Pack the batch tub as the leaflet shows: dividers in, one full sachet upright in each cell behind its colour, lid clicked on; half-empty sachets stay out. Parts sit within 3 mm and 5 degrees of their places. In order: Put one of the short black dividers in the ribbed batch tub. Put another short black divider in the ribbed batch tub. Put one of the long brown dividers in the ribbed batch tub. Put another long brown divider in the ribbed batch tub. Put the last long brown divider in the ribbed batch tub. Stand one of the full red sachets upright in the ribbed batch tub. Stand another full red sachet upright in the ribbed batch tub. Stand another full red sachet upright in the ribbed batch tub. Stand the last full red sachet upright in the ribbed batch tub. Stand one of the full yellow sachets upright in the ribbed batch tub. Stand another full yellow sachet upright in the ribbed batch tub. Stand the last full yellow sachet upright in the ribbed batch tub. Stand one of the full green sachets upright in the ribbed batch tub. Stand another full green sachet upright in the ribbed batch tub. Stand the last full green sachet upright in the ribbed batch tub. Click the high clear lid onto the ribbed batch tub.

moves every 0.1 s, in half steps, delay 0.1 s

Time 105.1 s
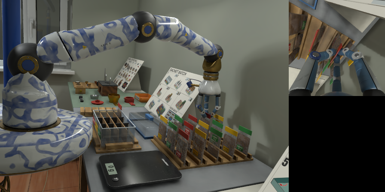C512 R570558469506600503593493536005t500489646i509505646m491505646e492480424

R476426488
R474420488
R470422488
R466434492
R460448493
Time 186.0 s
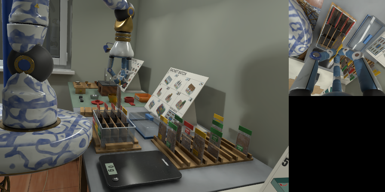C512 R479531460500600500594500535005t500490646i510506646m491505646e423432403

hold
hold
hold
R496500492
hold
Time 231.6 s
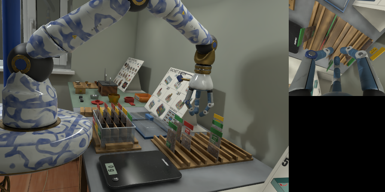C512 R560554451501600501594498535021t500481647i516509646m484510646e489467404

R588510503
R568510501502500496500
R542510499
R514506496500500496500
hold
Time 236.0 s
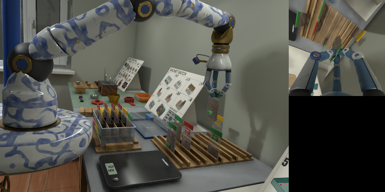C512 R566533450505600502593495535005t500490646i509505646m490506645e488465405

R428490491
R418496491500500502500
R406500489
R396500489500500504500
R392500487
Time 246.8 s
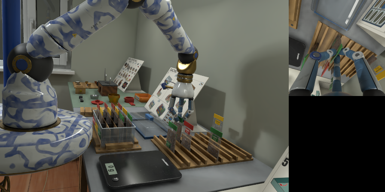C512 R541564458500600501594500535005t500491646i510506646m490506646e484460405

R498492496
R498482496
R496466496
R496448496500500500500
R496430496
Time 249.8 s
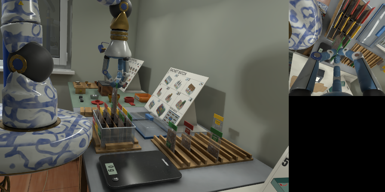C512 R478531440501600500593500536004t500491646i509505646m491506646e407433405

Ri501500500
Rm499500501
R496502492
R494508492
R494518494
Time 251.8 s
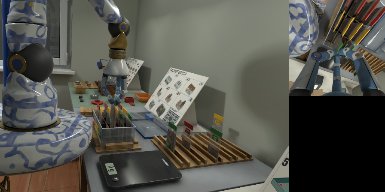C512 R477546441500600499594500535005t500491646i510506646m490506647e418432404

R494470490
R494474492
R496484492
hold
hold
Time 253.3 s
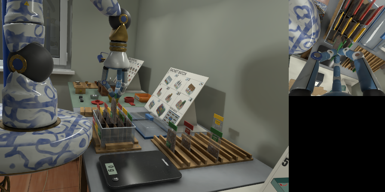C512 R477540441500600499594500535005t500491646i510506646m490506647e414433404

R494502492500498500500
R494504492
R496504492
R496504492
R494506492
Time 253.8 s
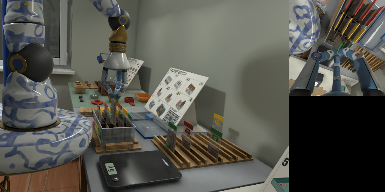C512 R477541441500600500593500536005t500491646i510506646m490506647e414432404

R494520492
R496534492
R496524492
R494506492
hold
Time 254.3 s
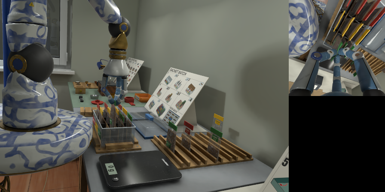C512 R477547441500600499593500536005t500491646i510506646m490506647e420432404

hold
R494514490
R494530490
R494540492
R494542492
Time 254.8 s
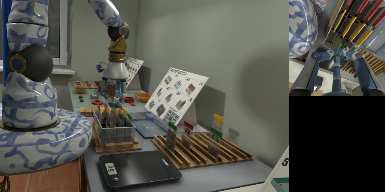C512 R477552441500600499593500536005t500491646i510506646m490506647e427432403

R494536494
R494528494
R494516494
R496504494t500499500
Rt500498500i501501500m499501499
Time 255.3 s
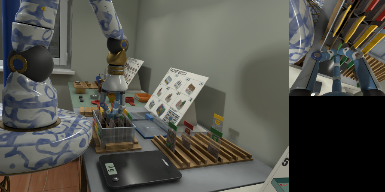C512 R477560441500600499593500536005t500491646i510506646m490506647e436433402

Rt500495501i503502501m497502500
Rt500493500i504503500m496502500
Ri503502500
Ri502501500m498501500
R496494492t500497500i502501500m498501500
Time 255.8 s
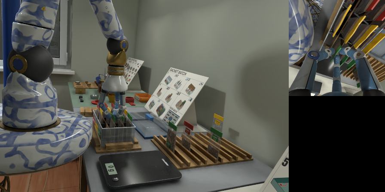C512 R477560441500600499593500536015t500484646i513508646m486508646e436433402

R496482492t500497500i503502500m497502500
R496470492
R498464492
R502468490
R500480490
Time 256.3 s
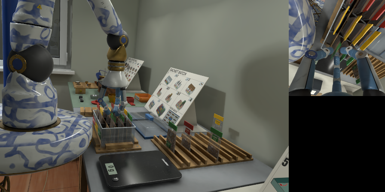C512 R477555441501600499593500536022t500481646i516510646m483509646e428432403

hold
hold
hold
R496514488502500502500
R496530486504502502500
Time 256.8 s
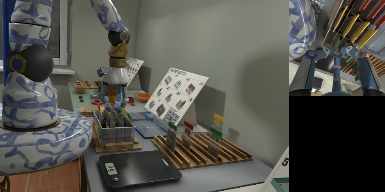C512 R478555440500600500593500536022t500481646i517510646m483510646e430433402

R496534488e586514489
R496530492
R496516494
hold
R494496494
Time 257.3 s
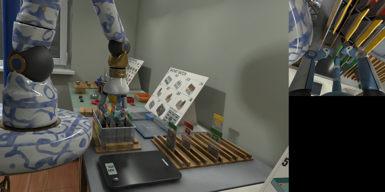C512 R478562439499600501594500535022t500481646i517510646m483510646e439434400

Rt500502500i498499500m502499500
Rt500504500i496498500m504498500
Rt500504500
Rt500504500i496498500m504498500
Rt500504500i496497500m504498500
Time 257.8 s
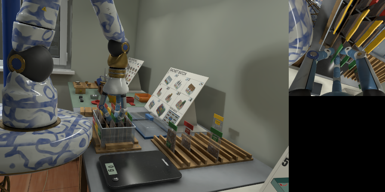C512 R478562439499600501594500535014t500485646i513508646m487508647e439434400

Rt500502500i498498499m503498499
Rt500502500i498498499m503498499
hold
Rt500502499i498499499m502499499
Rt500501500i500501500m500500501
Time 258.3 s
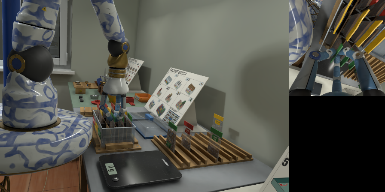C512 R478562439499600501594500535006t500488646i510505645m491505646e439434400

Rt500501500i499500500m501499500
Rt500501500
Ri499499500m502499499
Rt500501499
R496490496
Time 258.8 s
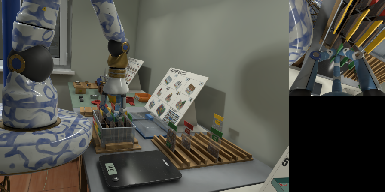C512 R478562439499600501594500535004t500490646i509505645m492505646e439434400

R496482496
R496472494t500501500
R496466494500500500500
R496464496
R494462496500498500500
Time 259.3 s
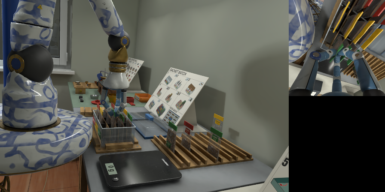C512 R478555440500600500594500535004t500490646i509505645m492505646e430432402

R494468494
R494476494i499499500
R494484494
R494492492
hold
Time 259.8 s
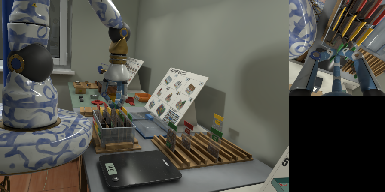C512 R478550441500600500593500536004t500490646i509505646m492505646e424432403

hold
R492498492500498500500i501500500
R490496492500496500500m499500500
R490496492500494500500
R490496494500494502500t500500501
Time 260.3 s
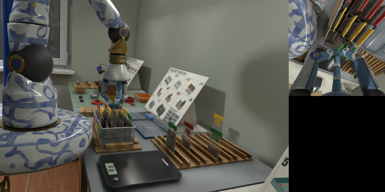C512 R478551441501600500593499538004t500490646i509505646m491505646e423432404

R490496494500496502500t500501500i499500500m501500500
Rm502499500
R492496492500498500500m501499500
hold
hold
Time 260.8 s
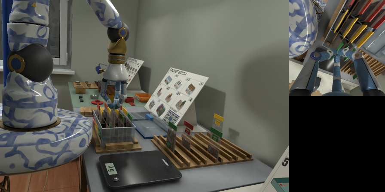C512 R477551441500600500592500540004t500490646i509505646m492505646e423432404

hold
hold
Ri501500500
hold
hold
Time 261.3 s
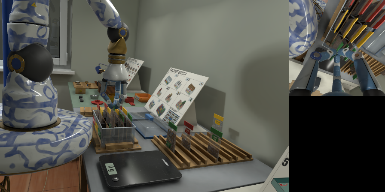C512 R477551441500600500592500540004t500490646i509506646m492505646e423432404

hold
R496508492
R496520494
R496528496502498500500m499500500
R494530496
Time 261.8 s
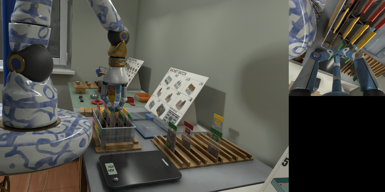C512 R478555441501600500592500540004t500490646i509506646m492505646e430432402

R496524494
R498518494
R496510494
R496502494502498500500t500499500
Rt500498500i501501500m499501500
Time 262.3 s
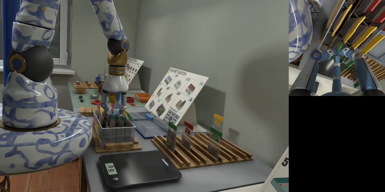C512 R478561442501600500591499541004t500490646i509506646m491505646e438434401

Rt500495501i503502501m497502501
Rt500494501i505502501m495503501
Rt500495500
hold
Ri501501500
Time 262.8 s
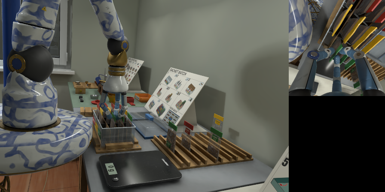C512 R478561442501600500591499541016t500484647i514508647m486508647e438434401

hold
R494492494t500498500i502502500m498501500
R494480494
R494468492500502502500t500498500
R496464488500506502500m499501500
R498468484500508502500
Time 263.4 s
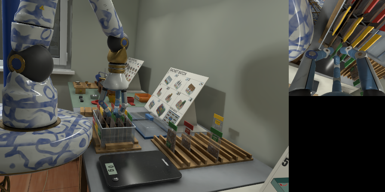C512 R478556441500600500592500540021t500481646i516509647m484509647e431433402

R496480486502506502500
R494490490
hold
hold
R494512494500504500500
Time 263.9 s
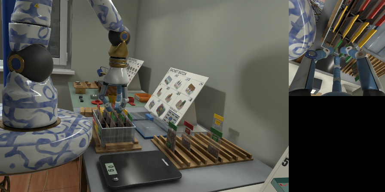C512 R478553441500600501593500536021t500481646i516510647m484510647e428432403

R496530496498508500500
R496534496
R496530496
R494516494
hold
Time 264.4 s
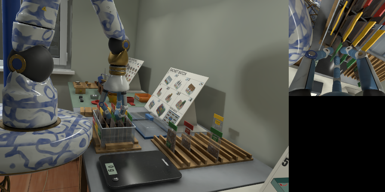C512 R478562441500600499594501533021t500481646i516510647m484510647e440434401

R496496494
R496496494502500500500t500502501i497498500m503498500
Rt500505500i495497500m505497500
Rt500505500
Rt500502499i498499499m502499499
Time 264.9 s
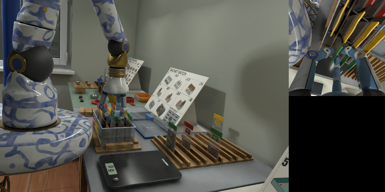C512 R478562441500600500594500533015t500484647i513508647m487508647e440434401

Rt500503499i497498498m504498498
Rt500502500i498499500m502499500
Rt500502499i498498499m503498499
Ri498499499
Rt500501500i500500501m499500500
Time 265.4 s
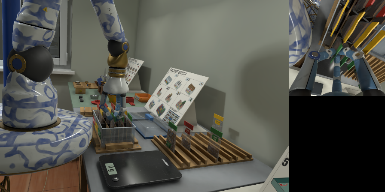C512 R478562441500600500594500533007t500488646i510506646m491506646e440434401

Ri499499499m501499499
hold
Ri498499499m502499499
hold
R498494494
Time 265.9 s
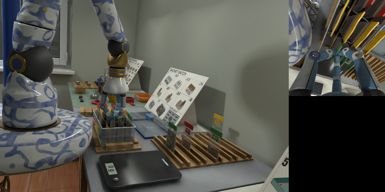C512 R478562441500600500594500533004t500489646i508505645m492505645e440434401

R498488494
R496482494
R494474492500498500500
R496468492500496500500
R496464492t500501499
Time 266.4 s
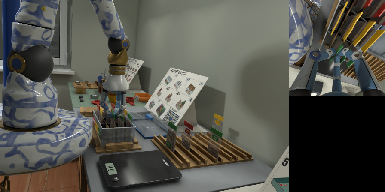C512 R478558441500600499594500534004t500488646i508505645m492505645e433433402

R494462492502496502500
R494468490
R494476490t500501500
R494484492500498502500
R494492492
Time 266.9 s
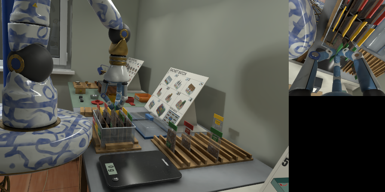C512 R478551441500600500593500536003t500489646i508505645m492505645e424432403

hold
Rm501499500
hold
hold
hold
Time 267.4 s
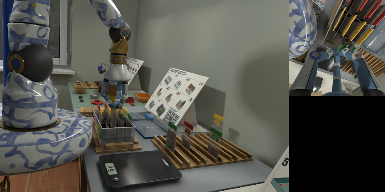C512 R478550441500600500593500536003t500489646i508505645m493504645e425432403

hold
R494508490500498500500
R494522490500496500500
R496530492
R496532494502496500500
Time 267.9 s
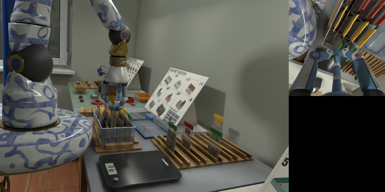C512 R478554440500600500593500537003t500489646i508505645m493504645e431433402

R496528494
R496522492502496500500e572516491
R496512492e558514495
R496502494e542510501
Rt500499500i501500500m499501500e536508504
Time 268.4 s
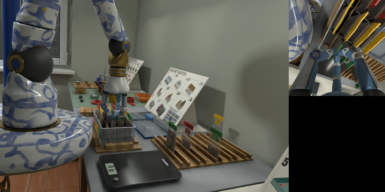C512 R478561440500600500592500540003t500489646i508505645m493504645e440434400

R496496494500500500500t500496500i504502501m495502501
Rt500495500i506503501m493504501
R496494494t500496501i505503501
hold
R496492494t500497500i503502500m497502500
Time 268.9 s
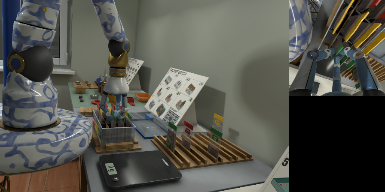C512 R478561440500600500592500540015t500484646i513508646m487508646e440434400

R494480494t500497500i503502500m497502500
R494464494
R494458494500504500500
R492462492500508500500
R492476492
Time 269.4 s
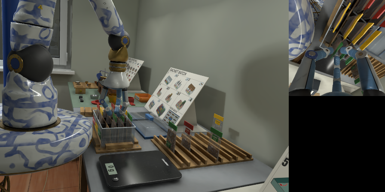C512 R478555440501600500593500537022t500481647i516510646m484510646e429432402

R492490492
hold
hold
R496510490502506502500
R500526490502512502500
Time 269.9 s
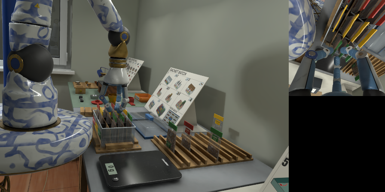C512 R478554440501600500593499536022t500481647i516510646m483510646e430432402

R500532492502510502500
R496530494
R496516494
hold
hold
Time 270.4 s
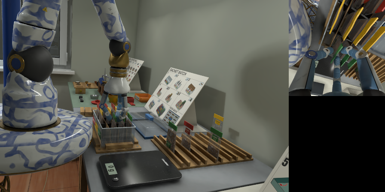C512 R479562440500600500595500530022t500481647i516510646m483510646e440434400

Rt500503500i498499500m501499500
R496496494t500505500i496498500m503498500
Rt500505500
Rt500505500i496497500m504498500
Ri496498500m504498500
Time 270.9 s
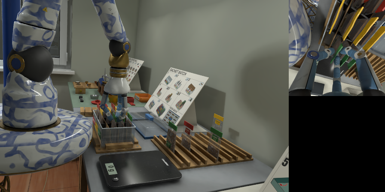C512 R479562440500600500595500530014t500486647i513508647m486508646e440434400

Ri497498500m504498500
Rt500502499i497498499m502498499
Rt500503499i497498499m502499499
hold
hold
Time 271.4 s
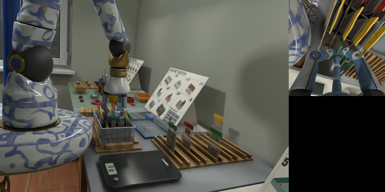C512 R479562440500600500595500530005t500490646i509505646m490506646e440434400

hold
Rm501499500
R496494494
R496488494502498500500
R494480494
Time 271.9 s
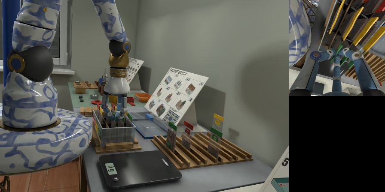C512 R479561440500600500595500530005t500490646i509505646m490506646e439434400

R492472494500496500500
R492468494500494500500t500501500m499500500
R492464492500494502500i500499500
R490462492500494502500
R490468492500494502500
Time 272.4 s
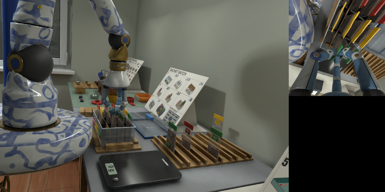C512 R478554440500600500594500534005t500490647i509505646m490506646e428432403

R492476492
R494486490
R492492490
hold
hold
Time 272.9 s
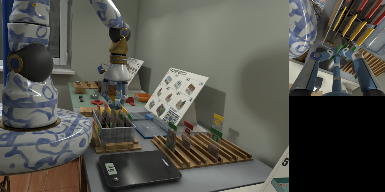C512 R478550440500600500593500536005t500490647i509505647m490506646e424432404

hold
hold
hold
hold
hold
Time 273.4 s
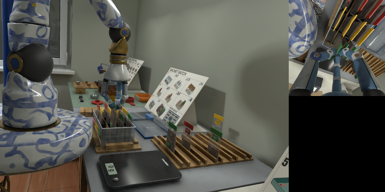C512 R478550440500600500593500536005t500490647i509505647m490506646e424432404

hold
hold
R494496490
R494496488
R494496488
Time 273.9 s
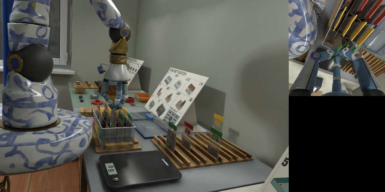C512 R478551440500600500593500536006t500490647i509505647m490506646e424432404

R492496488500502500500
R492496488
R494496488
hold
hold
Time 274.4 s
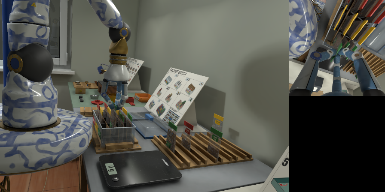C512 R478551439500600500594500535006t500490647i509505647m490506646e424432404

hold
hold
hold
hold
R492498490
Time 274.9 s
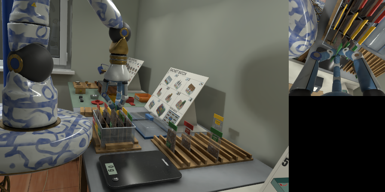C512 R478551439500600500594500535006t500490647i509505647m490506646e424432404

R492508490
R494518490
R496528492502500500500
R494532492
R494528492
